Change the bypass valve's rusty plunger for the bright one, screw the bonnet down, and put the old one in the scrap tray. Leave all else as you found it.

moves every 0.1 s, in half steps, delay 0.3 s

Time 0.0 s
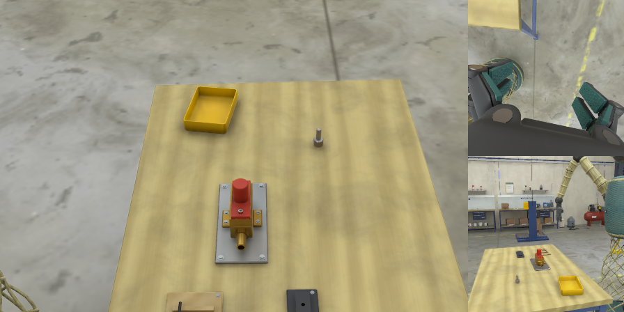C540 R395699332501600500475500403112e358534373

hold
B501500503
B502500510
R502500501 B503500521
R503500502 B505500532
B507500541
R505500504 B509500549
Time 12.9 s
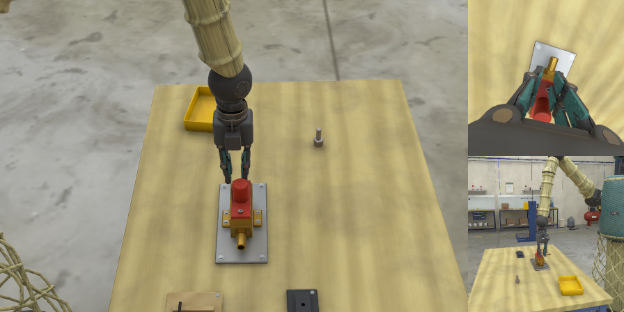C540 R490731509501600499600499496022e458559493

R497514508
R499504507
R503500505
R506498502
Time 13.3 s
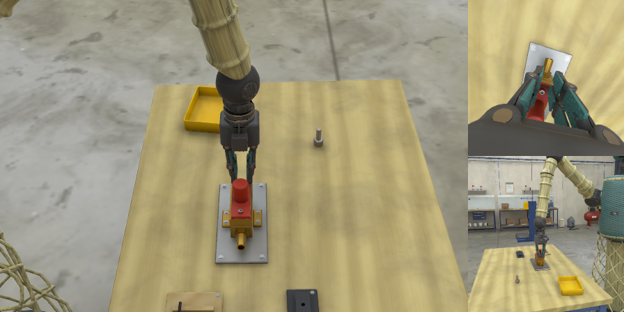C540 R493733510500600500600500496013e460561491

R509498482
R508498463
R498498468
R486500489
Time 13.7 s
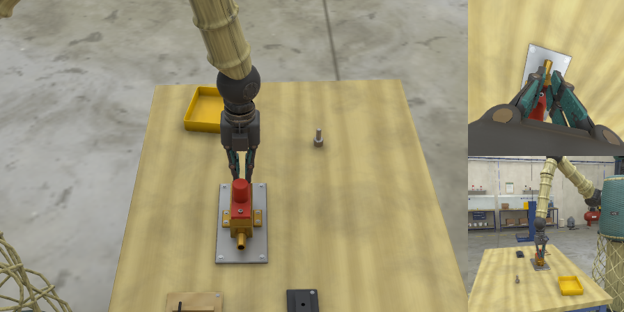C540 R493733511499600500600501496013e461562492

R484500520
R492498542
R503498535
R511498509
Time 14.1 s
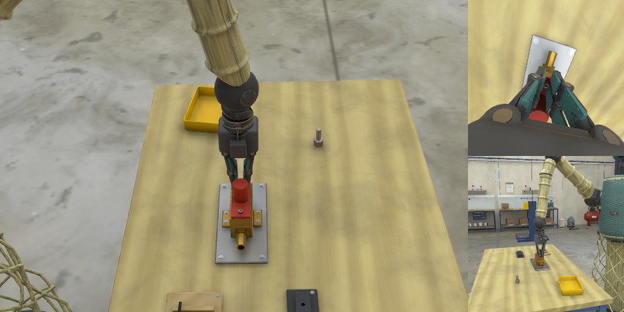C540 R492733506500600500600500495013e461561488

R516500477
R512502459
R496500469
R485500496
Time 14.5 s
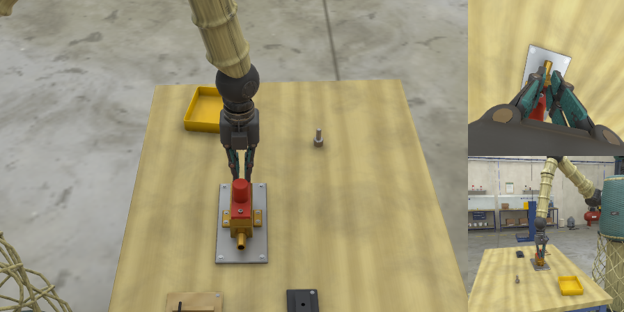C540 R493733511500600500600500496013e460562492

R484500523
R492498542
R501498531
R512500504
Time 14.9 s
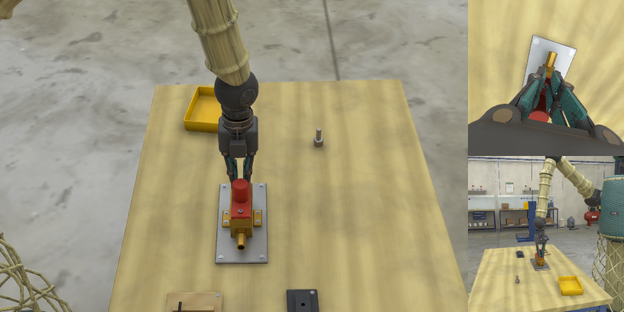C540 R492733506500600500600500496013e461561488

R516500477
R511500460
R498500470
R487500494
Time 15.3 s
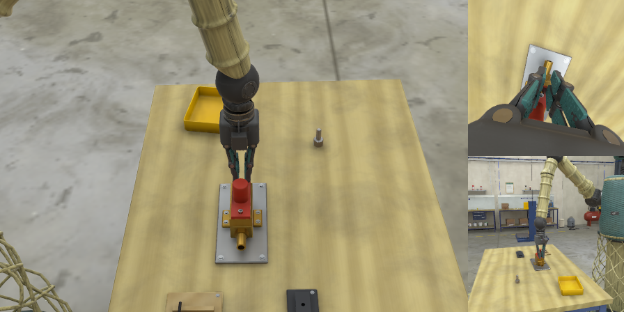C540 R493733511500600500600500496013e460562492

R484500523
R491498541498498499506
R499498527
R506498502
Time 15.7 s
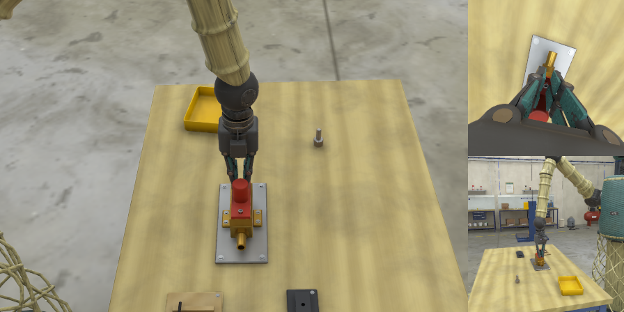C540 R492733506500600500600500496013e461561488

hold
R504500495
hold
hold
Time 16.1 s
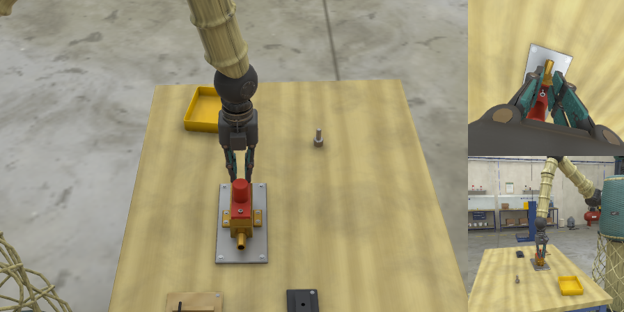C540 R493733510500600499600500496018e460561492

hold
hold
hold
hold
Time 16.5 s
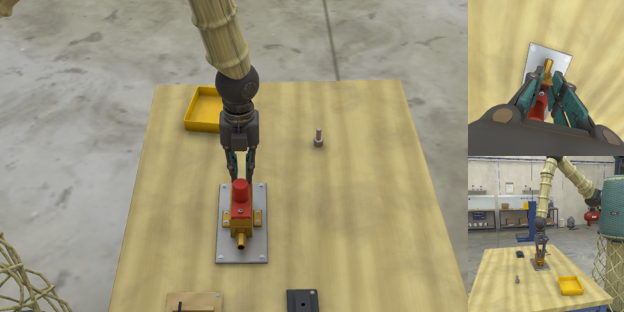C540 R493733510500600500600500496018e460561491

hold
hold
hold
R500486500
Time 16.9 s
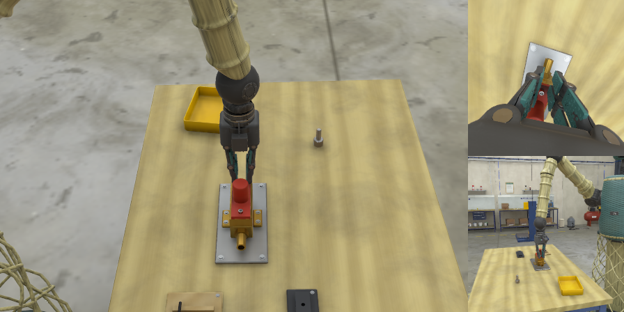C540 R493733510500600500600500496018e460561492

R500468500500504500500
R498444493500514500500
R495430478500524500500
R491438450500534500500
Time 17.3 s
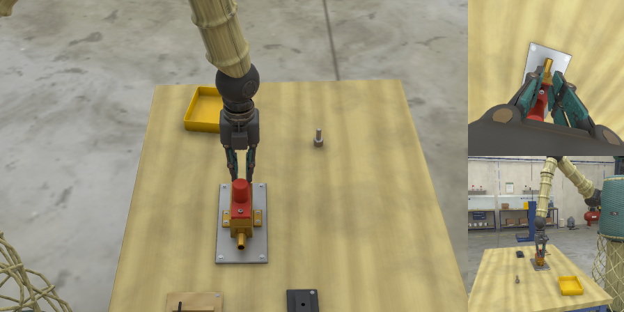C540 R493731510500600500600500496018e460561491

R491458424500542500500e473458461
R491478409500546500500e484472459
R489494407500546500500
R489520420500546500500
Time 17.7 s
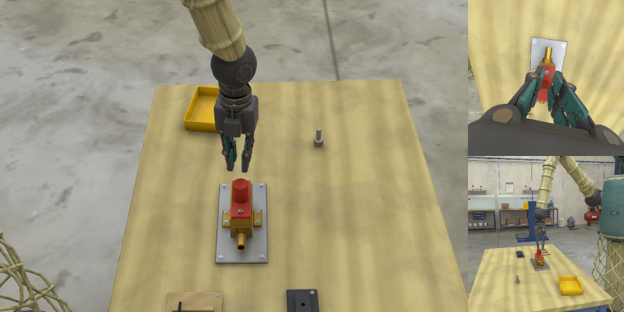C540 R492718502500600500597500475018e453550485

R490544436499544502500
R494558465497536500500
R500560490498530499500
R499546502500518500500
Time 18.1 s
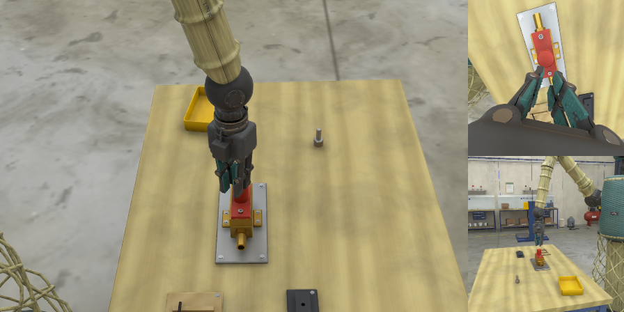C540 R489719483500600501582500443018e452547475

R497530500
R498518499
R500514500
R500508503
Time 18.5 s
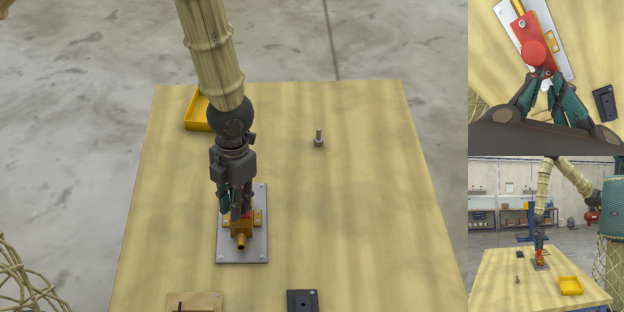C540 R489731480500600500570500429018e460556476

hold
hold
hold
hold
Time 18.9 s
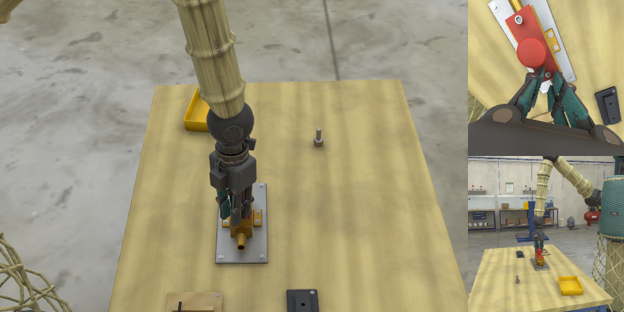C540 R489733480500600500570500429018e462559476

hold
R499500502500500500482
hold
R498498499
hold
R501498498500482500500
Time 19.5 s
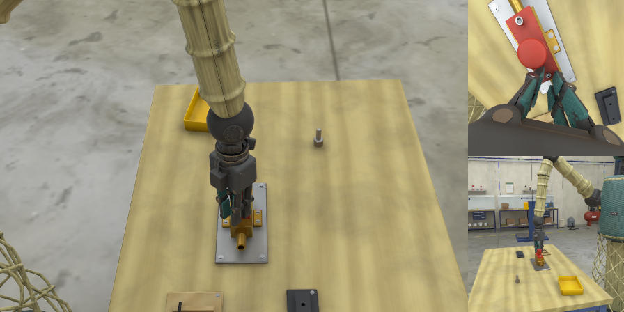C540 R489733480500600500570500429017e462559476

R504498495500450500500
R507498495500428500500
R509498495500422500500
R511498496500422500500
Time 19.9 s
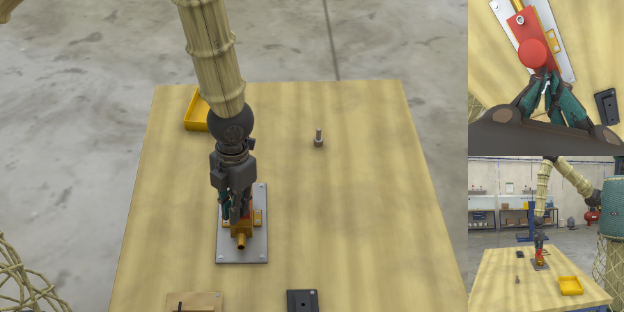C540 R489733480500600500571500430008e463559476

R511498496500422497500
R511498499501422498500
R513498500500424500500
R510498500498440499510
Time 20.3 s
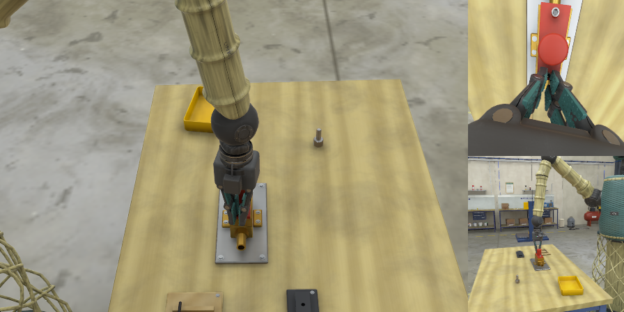C540 R491733480499600500599501484008e464559470

R506498499500472497505
hold
hold
R496498505500522500500
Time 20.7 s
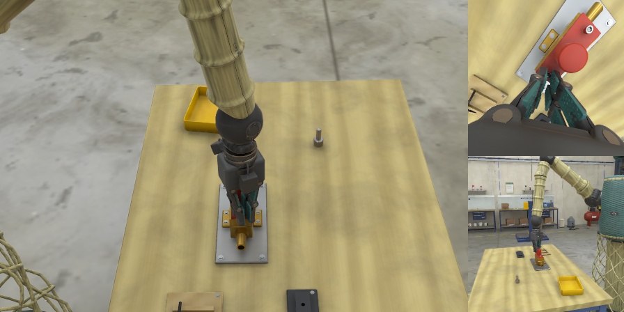C540 R493733480500600500593500538012e465560464

R491498511500558500500
R492498514500568500500
R503498512500548500500
R508498496500526500500
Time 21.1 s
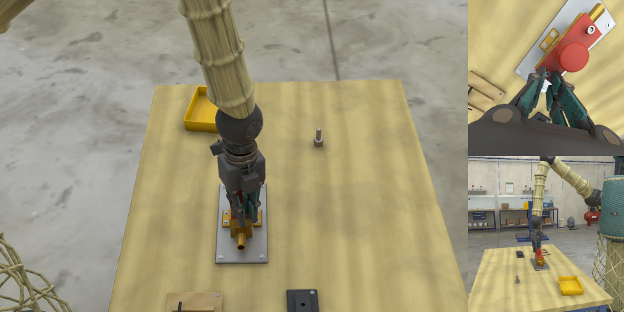C540 R493733480500600500594500534013e465560465

R509500472
R504500462501502498500
R493500474
R488500503
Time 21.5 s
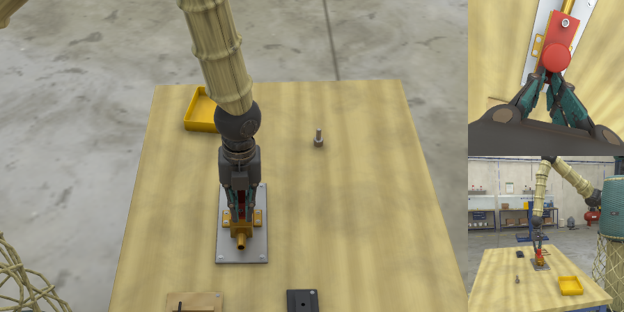C540 R492733481500600500600500497014e464560469

R486500534
R496498540
R511498524
R518500494
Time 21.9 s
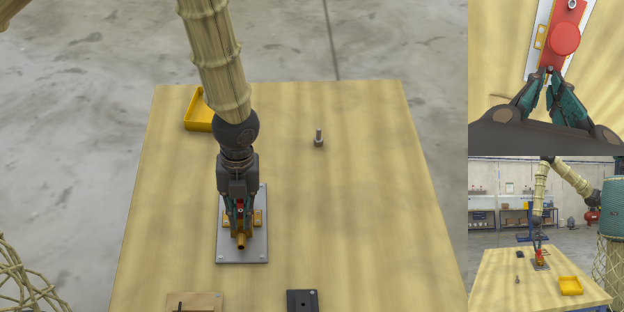C540 R491733477500600501600500496013e464559466

R514502463
R503502457
R493502477
R488502506
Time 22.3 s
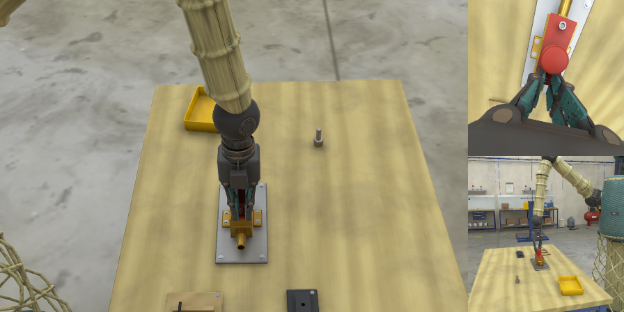C540 R492733482500600500600500496014e464559470

R486500534
R497498539
R513498523
R518498494
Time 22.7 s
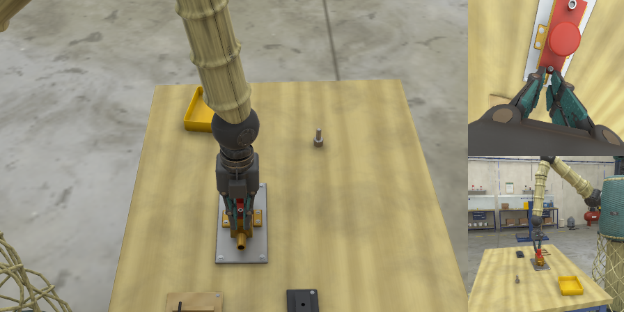C540 R491733477500600501600500496013e464559466

R513500464
R503502457
R494502475
R486502504
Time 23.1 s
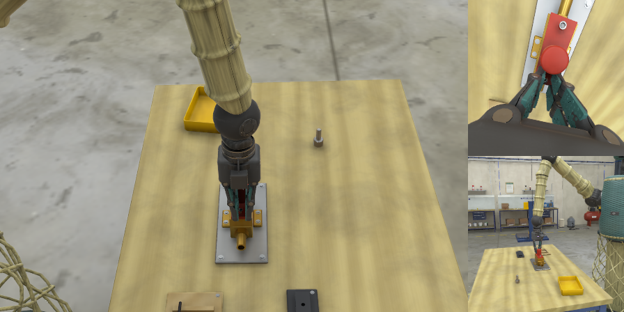C540 R492733482500600500600500496015e464559469

R486502534
R497498539
R511498524
R518498494
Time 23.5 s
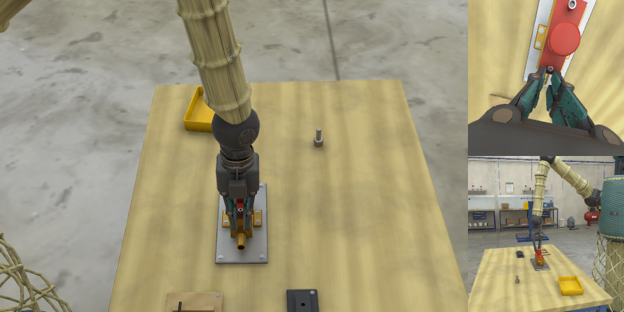C540 R491733477500600501600500496013e464559466

R513500464
R503500457
R494500475
R488500506
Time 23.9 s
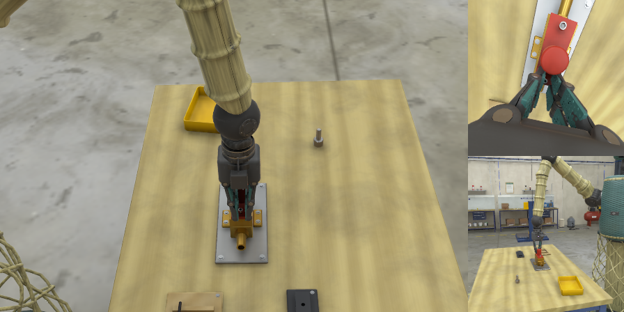C540 R492733482500600500600500496015e464560469

R484500536
R496498540
R513498523e501504521
R518498494e505504494
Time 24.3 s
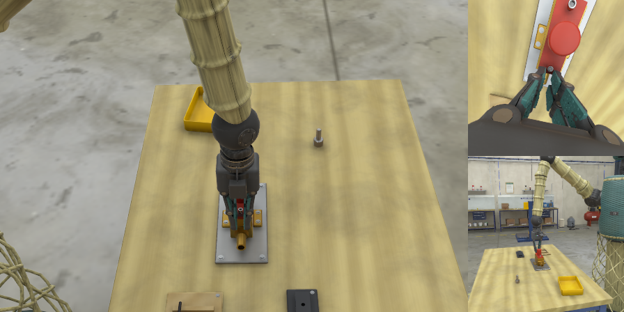C540 R491733477500600501600500496013e464559466

R512500466e505502468
R503500457e502498468
R494500475e499496489
R488500506e496496518
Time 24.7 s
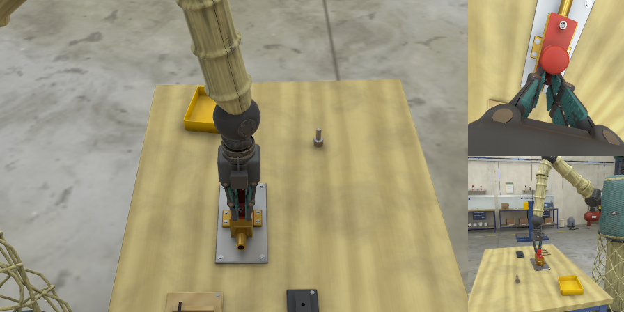C540 R492733482500600500600500496014e464559471

R484500536e493498538
R496498540e496502535
R511498521e503506510
R519498492e506504482
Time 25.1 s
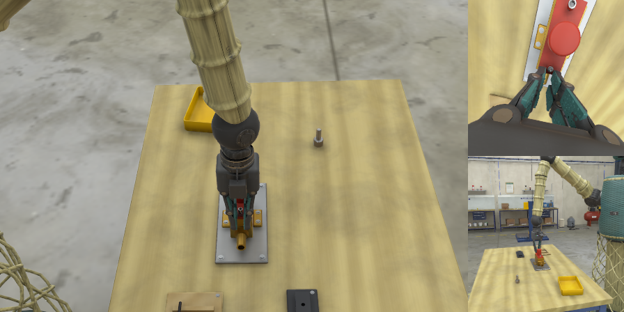C540 R491733477500600501600500496013e464559467

R514500463e507502462
R504502460e503500467
R493502479e499498489
R488500509e495496519
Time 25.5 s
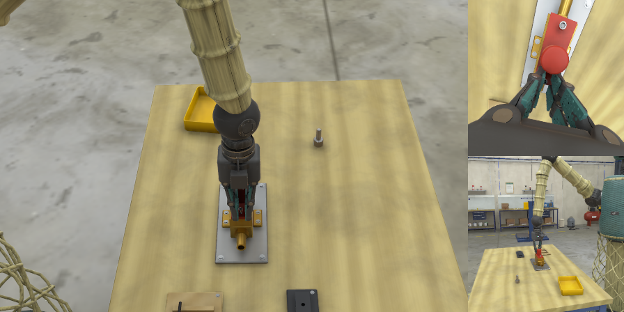C540 R492733482500600500600500496015e464559471

R484498536e493498541
R495498539e496500535
R514500518e503506510
R519500489e505506484
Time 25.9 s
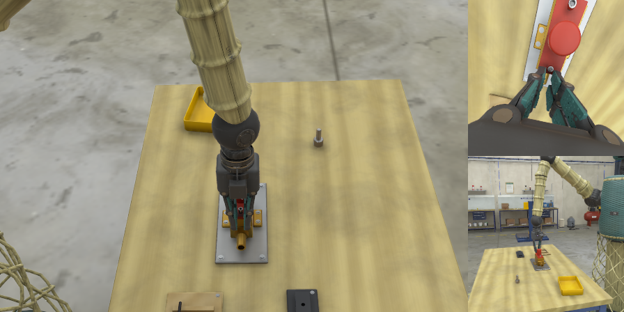C540 R491733477500600501600500496013e464559467

R513500464e506502467
R504500462e504498470
R493500479e499496489
R487500507e495496516
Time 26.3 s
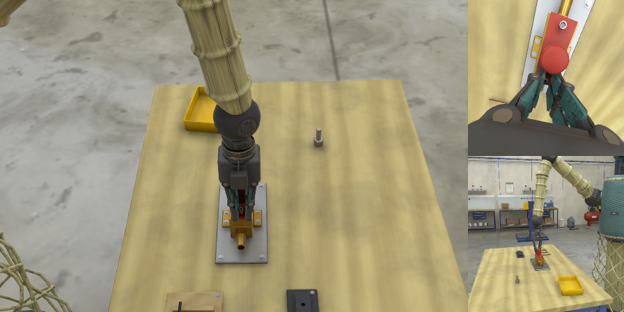C540 R492733481500600500600500496014e464559470

R484500536e493498538
R493498538e495500532
R503500512
R505500497
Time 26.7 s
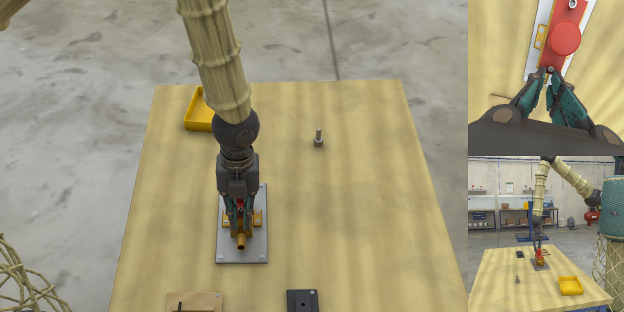C540 R491733477500600501600500496013e464559468

R505500494
hold
hold
hold
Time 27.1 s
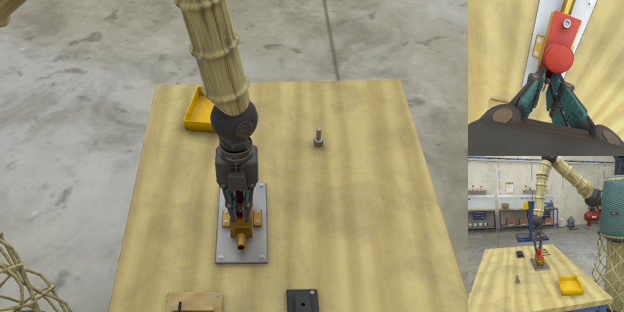C540 R491733481500600500600500496013e464559471

hold
R508498503
R512498504
R510498485
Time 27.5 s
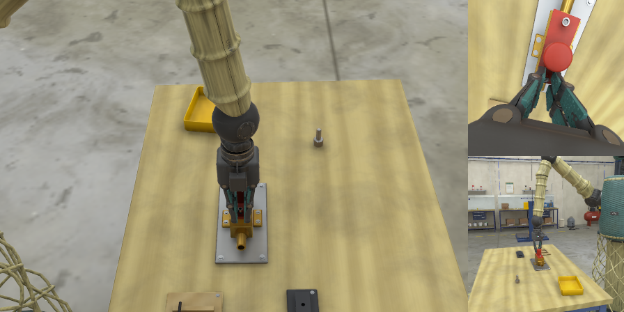C540 R492733481500600500600500496013e464559471

R508498463
R499500469
R489500491
R484500523
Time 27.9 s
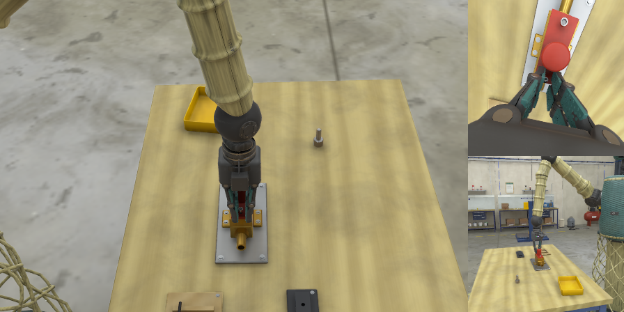C540 R492733480500600500600500496014e464560469

R487498543498502499505
R499496524
R507496498
hold
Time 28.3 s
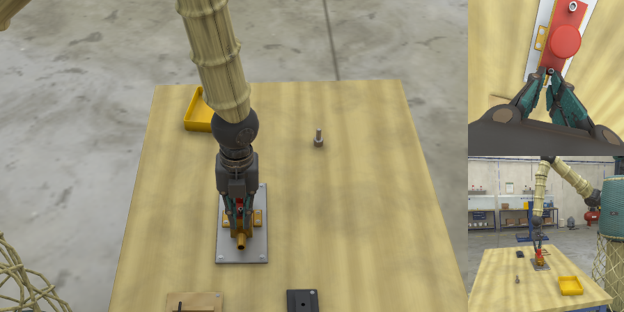C540 R491733478500600501600500496013e464559468

hold
hold
hold
R498498499
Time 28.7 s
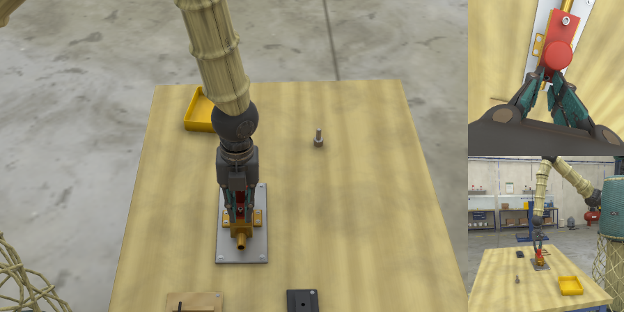C540 R492733480500600500600500496018e464559470

hold
hold
hold
hold
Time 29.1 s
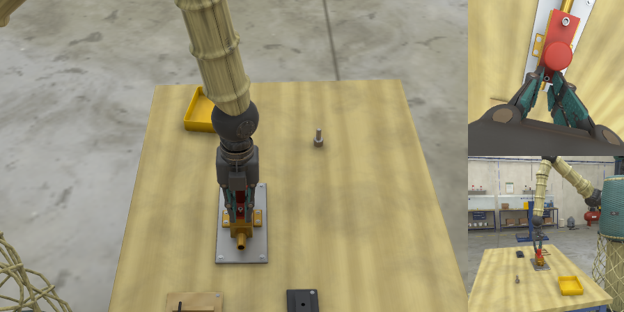C540 R492733481500600500600500496018e464559470

hold
hold
R500486500
R499470504500500500532
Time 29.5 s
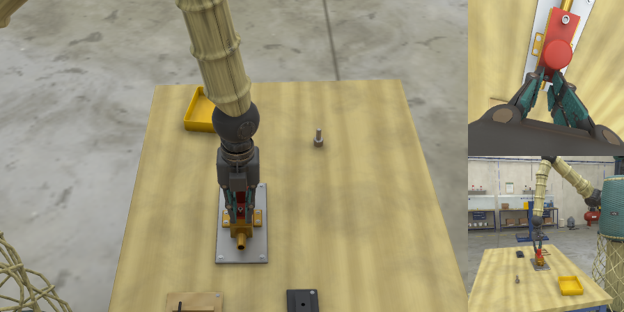C540 R492733481500600500600500496018e464559470

R499450524
R499442543
R501458560
R500486564
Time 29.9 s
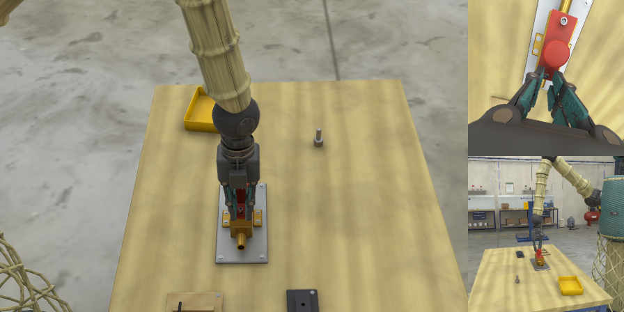C540 R492730481500600500600500496021e462556469

R502518540
R502538514
R500538497
R500524497
